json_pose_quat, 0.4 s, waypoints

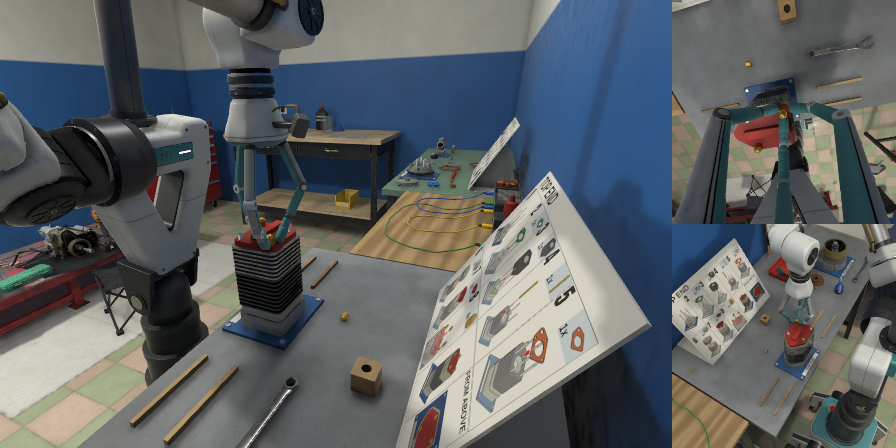R 323 -47 184, 1 1 -100, -69 -73 -1, 15, tips 0 -16 200, 14 8 200, -8 4 199. Camera 611 -451 392, -37 86 -36, 92 39 -2
{"arm": {"position": [0.323, -0.047, 0.184], "rotation": [0.005, -0.929, 0.370, -0.001], "gripper": 0.015, "thumb": [0.000, -0.016, 0.200], "index": [0.014, 0.008, 0.200], "middle": [-0.008, 0.004, 0.199]}}

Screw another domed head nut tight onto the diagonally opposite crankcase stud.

{"arm": {"position": [0.324, -0.047, 0.192], "rotation": [-0.005, -0.940, 0.342, 0.001], "gripper": 0.020, "middle": [-0.014, 0.008, 0.200]}}
